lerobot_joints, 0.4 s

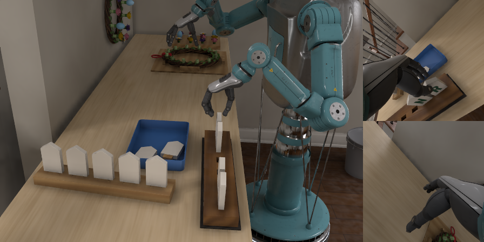R joints 54 38 -36 128 38 -107 51, 479 -197 203, 0 0 -100, 100 0 0, 96, tips 15 -12 123, 21 106 124, 4 106 125. L joints 5 38 17 135 45 -94 10, 403 347 131, 0 0 -100, -99 13 0, 27, tips 15 -26 125, 24 -67 126, 6 -68 126. Torso joints 294. Base. Camera 611 1462 658, -7 -89 -45, -100 7 2
{"right_j1.pos": 54.3, "right_j2.pos": 38.2, "right_j3.pos": -36.1, "right_j4.pos": 127.9, "right_j5.pos": 38.1, "right_j6.pos": -107.3, "right_j7.pos": 51.3, "right_grip.pos": 100, "right_thumb_x.pos": 15.0, "right_thumb_y.pos": -12.0, "right_thumb_z.pos": 123.1, "right_index_x.pos": 21.2, "right_index_y.pos": 105.6, "right_index_z.pos": 124.3, "right_middle_x.pos": 4.0, "right_middle_y.pos": 106.3, "right_middle_z.pos": 125.3, "left_j1.pos": 5.2, "left_j2.pos": 38.0, "left_j3.pos": 17.1, "left_j4.pos": 134.6, "left_j5.pos": 44.5, "left_j6.pos": -94.4, "left_j7.pos": 10.2, "left_grip.pos": 28, "left_thumb_x.pos": 15.2, "left_thumb_y.pos": -26.1, "left_thumb_z.pos": 124.6, "left_index_x.pos": 23.5, "left_index_y.pos": -67.2, "left_index_z.pos": 125.8, "left_middle_x.pos": 6.5, "left_middle_y.pos": -68.5, "left_middle_z.pos": 125.6, "t1.pos": 293.6, "forward.pos": 0.0, "left.pos": 0.0, "turn_left.pos": 0.0}

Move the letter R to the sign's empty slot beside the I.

{"right_j1.pos": 54.2, "right_j2.pos": 38.2, "right_j3.pos": -36.1, "right_j4.pos": 127.9, "right_j5.pos": 38.1, "right_j6.pos": -107.3, "right_j7.pos": 51.3, "right_grip.pos": 100, "right_thumb_x.pos": 15.0, "right_thumb_y.pos": -12.0, "right_thumb_z.pos": 123.1, "right_index_x.pos": 21.2, "right_index_y.pos": 105.6, "right_index_z.pos": 124.3, "right_middle_x.pos": 4.0, "right_middle_y.pos": 106.3, "right_middle_z.pos": 125.3, "left_j1.pos": 1.3, "left_j2.pos": 36.0, "left_j3.pos": 16.2, "left_j4.pos": 133.0, "left_j5.pos": 41.4, "left_j6.pos": -89.4, "left_j7.pos": 7.9, "left_grip.pos": 9, "left_thumb_x.pos": 15.3, "left_thumb_y.pos": -34.1, "left_thumb_z.pos": 124.6, "left_index_x.pos": 23.6, "left_index_y.pos": -55.8, "left_index_z.pos": 125.9, "left_middle_x.pos": 6.5, "left_middle_y.pos": -58.4, "left_middle_z.pos": 125.8, "t1.pos": 293.7, "forward.pos": 0.0, "left.pos": 0.1, "turn_left.pos": 0.0}
